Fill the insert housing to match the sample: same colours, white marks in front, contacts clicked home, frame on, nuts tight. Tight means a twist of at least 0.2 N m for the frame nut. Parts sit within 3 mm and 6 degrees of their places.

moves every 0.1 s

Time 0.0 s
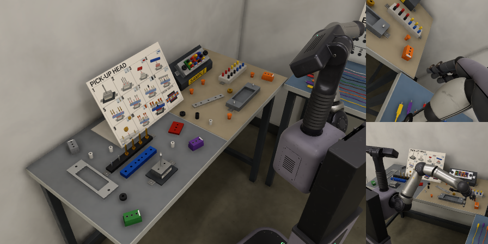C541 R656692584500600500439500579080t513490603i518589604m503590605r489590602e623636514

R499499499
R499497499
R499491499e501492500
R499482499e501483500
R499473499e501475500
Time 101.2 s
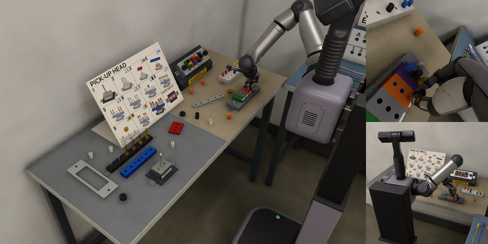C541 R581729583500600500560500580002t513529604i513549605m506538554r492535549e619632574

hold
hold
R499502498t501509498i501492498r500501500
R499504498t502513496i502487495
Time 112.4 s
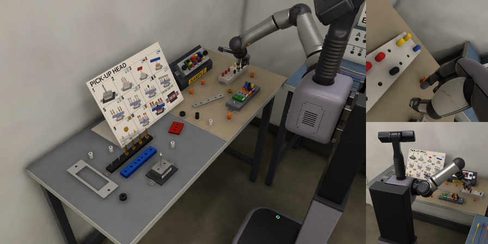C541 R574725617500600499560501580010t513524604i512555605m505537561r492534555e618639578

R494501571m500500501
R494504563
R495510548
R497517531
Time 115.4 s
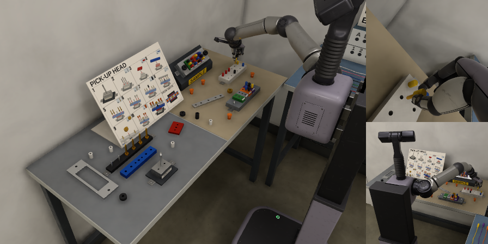C541 R571724645499600500560500580001t512529604i513549606m506537557r492534551e611650580

R503475445i501494498r500501499
R503488431t501506498
R503494425t501508498i501493498
R503497423i501492498m500500499r499501499
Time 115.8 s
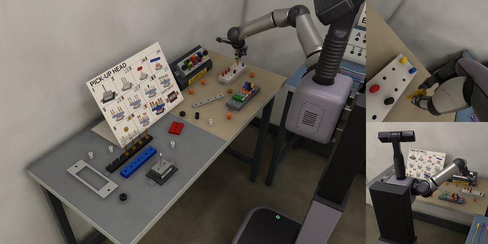C541 R572718626499600501560500580001t513529605i513550606m506537556r492535550e619639578

R503499422t501508498
R503500422m500500498r500501499
R503500424r500500499
R503504433
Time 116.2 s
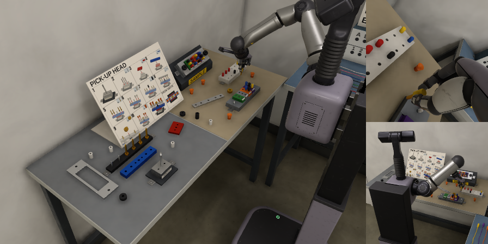C541 R573718602499600501560500580001t513529605i513549606m506537555r491536549e621632575

R503510444
R502519462
R501525479
R500520491t501506498i501494498
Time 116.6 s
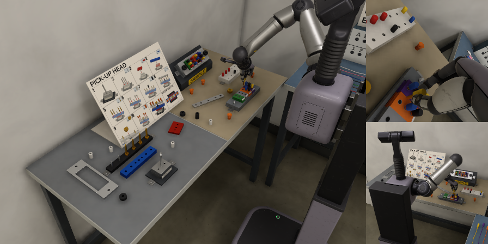C541 R574723588500600501560500580001t513529605i513549606m506537554r491535548e618631573

R500512496t501505498i501495498m500500501r500500501
R500504498m500500502
Rr500499502
Rm500500502
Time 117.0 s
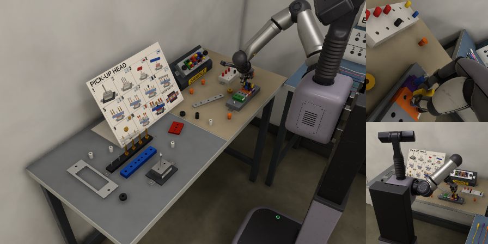C541 R574726587500600500560500580002t513529604i513549605m506537556r491535549e616633574

hold
R500500500
R500501500
R501504500
R501508500
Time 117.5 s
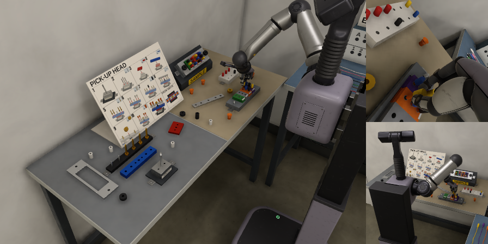C541 R574727587500600500560500580002t513529604i513550605m506537557r491534551e616633574

R500509500
hold
hold
R500500499
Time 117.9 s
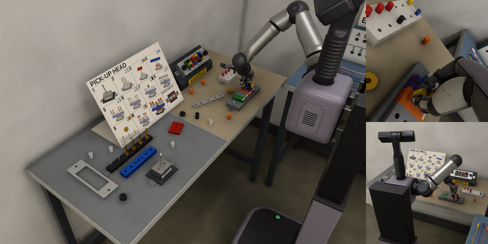C541 R574729588500600500560500580002t513529604i513550605m506537557r491534551e615634574

hold
hold
hold
R499501498t501506499i501494498
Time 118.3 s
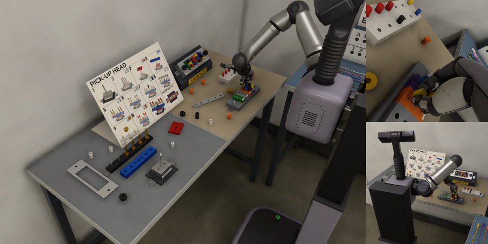C541 R574729588500600500560500580002t513529604i513549605m506537557r491534551e615634574

R499504497t501508499i501492498m500500499
R499506497t501508498r500501499
R499507498m500500498r500501498
R500507499t501509497i502490497m500500498
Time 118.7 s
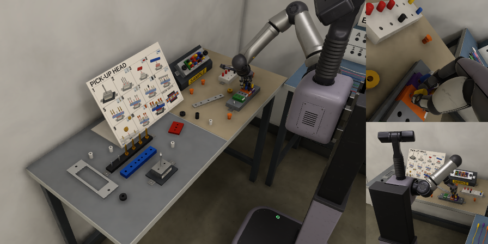C541 R574730587500600500560500580001t513530605i513549606m506537556r491535550e614635574

Rt501510497i502488496m500500498r500501498
Rt501512496i502487495m500500498
Rt500509497i501490496
R500500498t500503499i500497499m500500501
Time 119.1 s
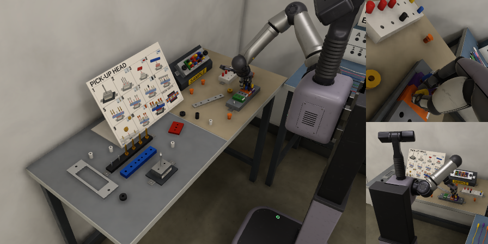C541 R574731587500600500560500580001t513530605i513549605m506537553r491536548e613635574

R500499498t500499500i500501500r500499501
Rt500498500i500503500
Rt500497500i500503500
Rt500496500i500504500
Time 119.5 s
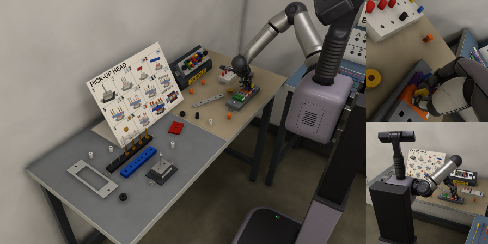C541 R574731587500600500560500580005t513527605i513552606m506537555r491535549e613635574

Rt500496500i500504500m500500502r500499503
Rr500499504
Rm500498504r500499505
R501493504m500499504r500500504
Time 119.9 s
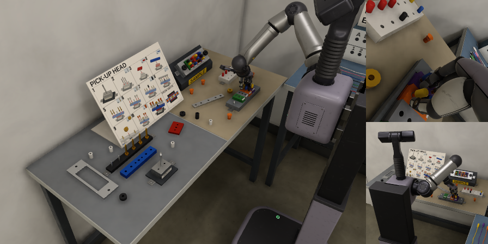C541 R574731587500600500560500580009t513524605i513555605m506536558r491534553e613635574

R502481511i499500500r500500503
R504476527
R507481545m499500502
R509490559
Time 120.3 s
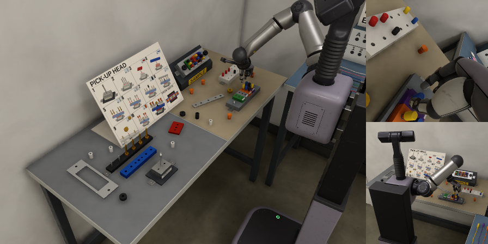C541 R575726594500600500560500580009t513524605i512555606m506536560r491534555e619633575

R510496568
R511499571m500501501
R512499572
R512499573
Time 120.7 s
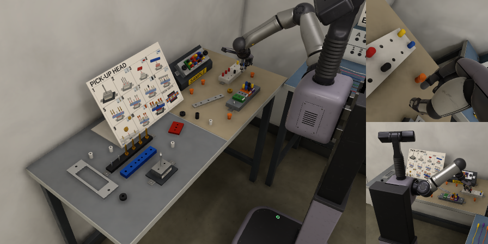C541 R578725619500600499560501580009t513524605i512555606m505537562r491534555e623638578

R512499573
R511501569
R510504560
R507510546
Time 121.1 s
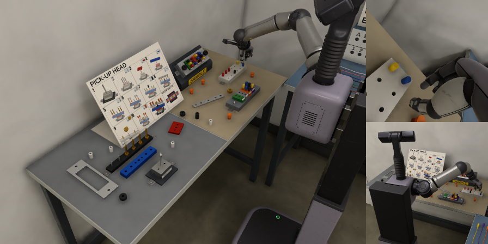C541 R581726641500600499560501580010t513524605i512555606m505537562r491534555e621645581

R504517529
R502524515
R500527505
R500523501
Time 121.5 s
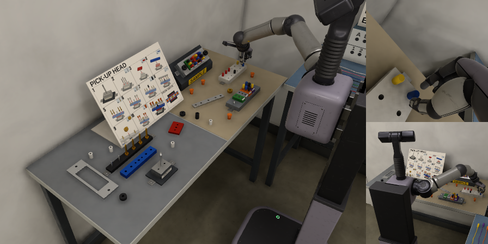C541 R582732647500600500560500580010t513524605i512555606m505537562r491534555e617652582

R500514499
hold
hold
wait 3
Rt500504500i501495500
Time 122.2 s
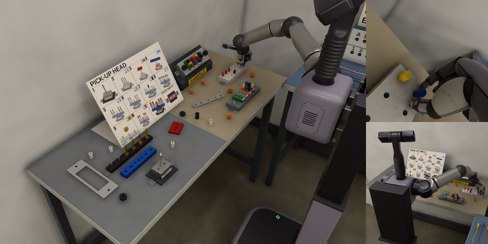C541 R582736647500600500560500580010t513524605i512555606m505537562r491534555e616654583

R501498499t500505500i501494500
Rt500505500i501494500
Rt499505500i500494500
Rt499502500i500496500
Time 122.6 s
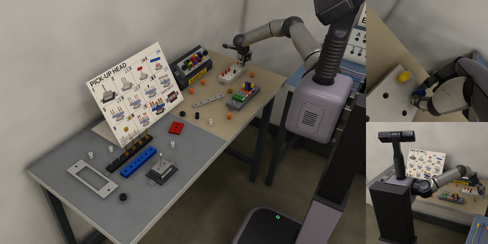C541 R582736647500600500560500580003t513528605i513550606m505537562r491534555e617654583

R500499499t500505498i501494498m500500499r500500499
R500497499t501506498i501493497m500500497r500500497
R500484499t501510497i502491497
R500467498i501492498m500500497
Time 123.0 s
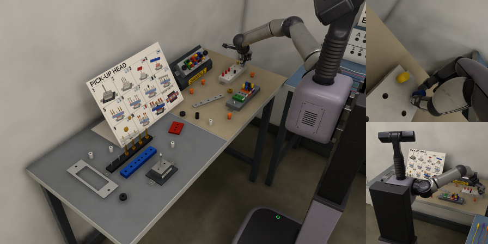C541 R582735647500600500560500580002t513528605i513548606m505537560r491534553e617653583

R500453492m500500497r500500498
R499450482i501491497r500500498
R496460464m500500497r500500498
R494475446i502490497r500500498
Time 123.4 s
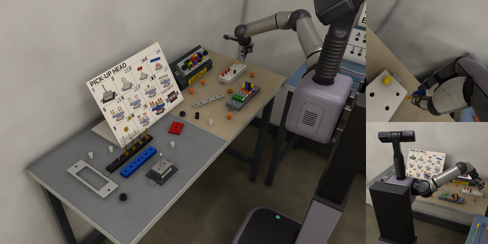C541 R582722644499600500560500580001t513529605i513549606m505537557r491534551e622644581

R493488432m500500498r500501498
R493495426
R493498423
R492499423
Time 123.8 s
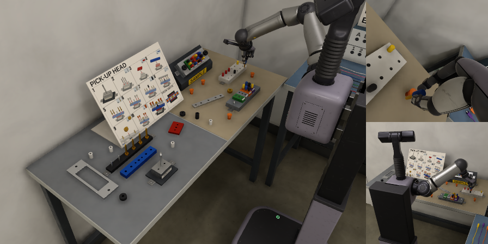C541 R580718621499600501560500580001t513529605i514548606m505537555r491535549e627636578

R492499423
R492500423
R492500423
R492501424
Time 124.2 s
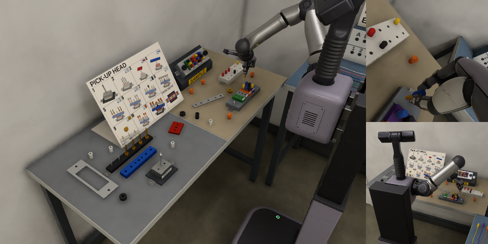C541 R577718597499600501560500580001t513529605i514548606m505537555r491535549e625631574

R493505432
R495511444
R497519463
R498524479
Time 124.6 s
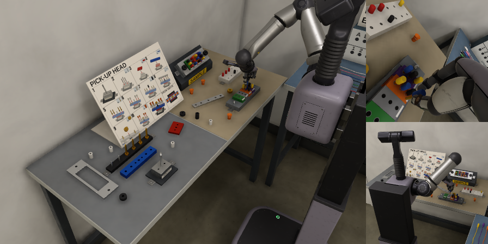C541 R576721578500600501560500580001t513529605i514548606m505537555r491535549e617629571

R499520491
hold
Rt502509498m500500499r500501499
hold
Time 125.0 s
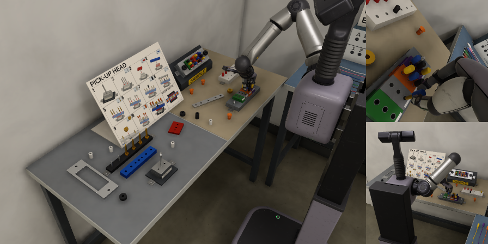C541 R576726576500600500560500580001t513529605i514548606m505537555r491535549e614631572

hold
hold
R500501500
R501503500
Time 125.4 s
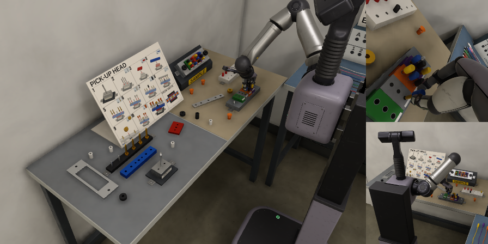C541 R576726576500600500560500580001t513529605i514548606m505537554r491536548e614631572

R501506500
R501508500
R500507499
R500504499
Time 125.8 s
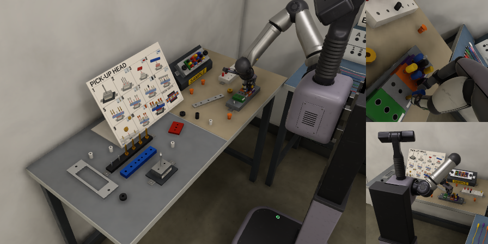C541 R576728577500600500560500580001t513529605i514548606m505537554r491536548e613632572

hold
hold
R500502498t502511496i501489496
R499504498t503516494i502484494
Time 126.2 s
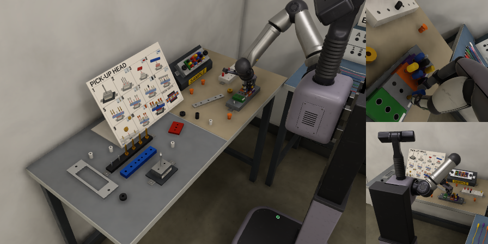C541 R576729577500600500560500580001t513529605i514548606m505537554r491536548e612632572

R499506498t503518494i503483493
R499508498m500501499r500500499
Ri501482492
Rt501515494i496485493
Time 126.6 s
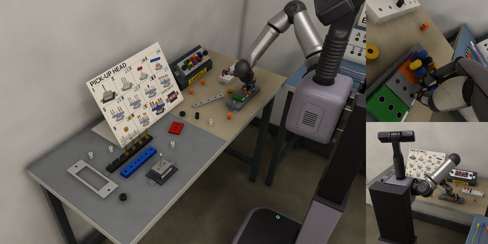C541 R576731576500600500560500580000t514536603i520541604m505538554r491536547e611633572

Ri496491496m500500499
Ri497491496
Rt504503499i499495498m500499502r500499502
R499498499t503493501i497506500m500498506r500498505
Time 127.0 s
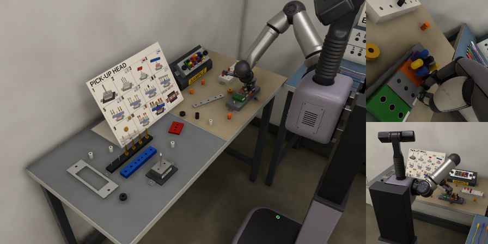C541 R576731576500600500560500580000t510538602i516541604m505538553r491536547e611634573

Rt503487502i497513501m500500507r500499505
Rt503488502i498513501m500501506r500499505
Ri498509501m500500505r500500504
Rm500500502
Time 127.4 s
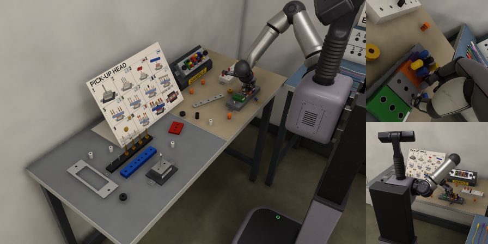C541 R576731576500600500560500580007t513525604i514554605m505537561r491534554e611633572

Rr500500502
Rm500500501
R499493502m500500501
R496482507
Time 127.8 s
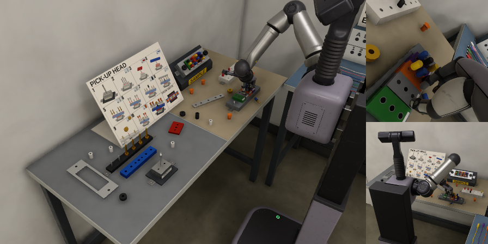C541 R576731576500600500560500580009t513524605i513554605m505537563r491534556e611633572

R490478519
R483482534
R477490548
R473496556
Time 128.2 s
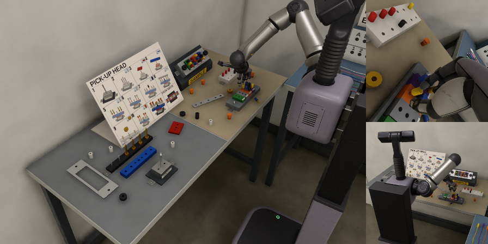C541 R570725588500600500560500580009t513524605i513555605m505537563r491534556e613632573

R471498559
R471499559
R471499559
R471499559
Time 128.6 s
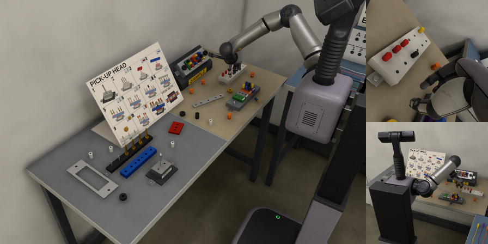C541 R561725607500600499560500580009t513524605i513555605m505537563r491534556e609638574

R474502553
R478507543
R485513530
R491519517
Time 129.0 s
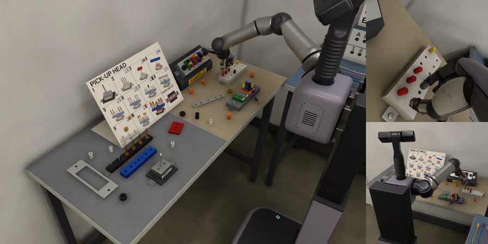C541 R554727620500600499560500580009t513524605i513555605m505537563r491534556e601646575

R495522508
R498524503
R499520500
R500513499
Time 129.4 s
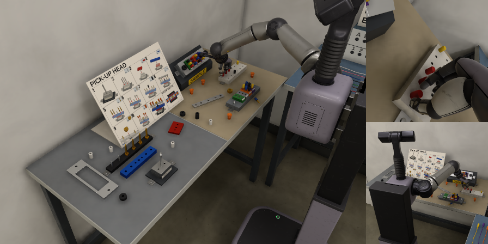C541 R553735622500600500560500580009t513524605i513555605m505537563r491534556e598652575

hold
hold
hold
Ri500501500
hold
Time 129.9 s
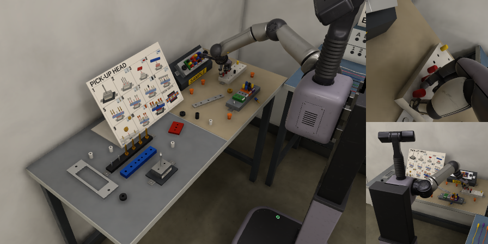C541 R553736622500600500560500580009t513524605i513554605m505537563r491534556e598653575

Ri499502500
Rt500505500i500497501
hold
Rt500505500i501495500
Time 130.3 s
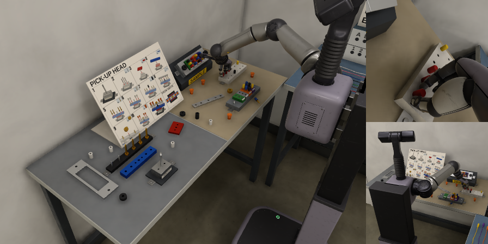C541 R553736622500600500560500580004t513527605i513552606m505537563r491534556e598653575

Rt500505500i501493500
Rt500501500i501493500
Rt500503499i500495499m500500499
Rt501508497i501492496m500500497r500500498
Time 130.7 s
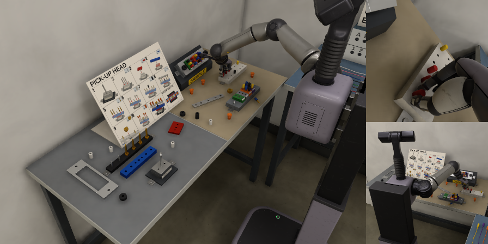C541 R553736622500600500560500580002t513528605i513548607m505537562r491534556e598653575

Ri501493496
R500492498m500500497r500500497
R500478499i501494497m500500497
R501464498r500500498
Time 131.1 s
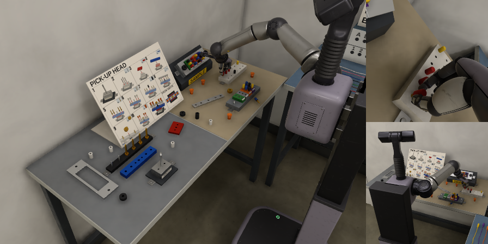C541 R553733622500600500560500580001t513529604i513549605m505537558r491534552e598652575

R502454495m500500497r500500498
R507455484
R513465468t500506498m500500498r500500498
R520477454
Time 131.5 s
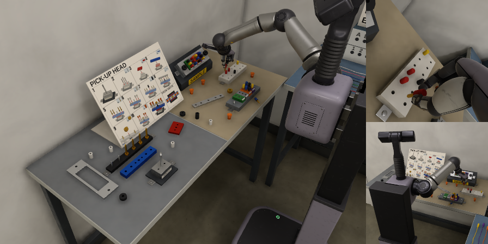C541 R555720617499600500560500580001t513529604i513549605m506537556r491534550e604643574

R524488444
R526494440m500500498r500501498
R527498438
R527499437
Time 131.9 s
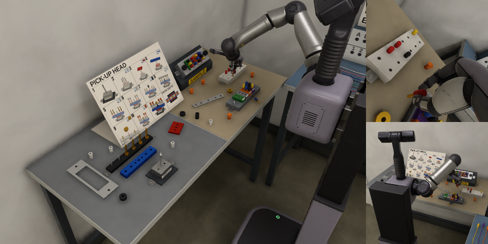C541 R563718598499600501560500580002t513529604i513549605m506537554r491535548e612634573

R527500437
R524503443
R520509454
R514516468
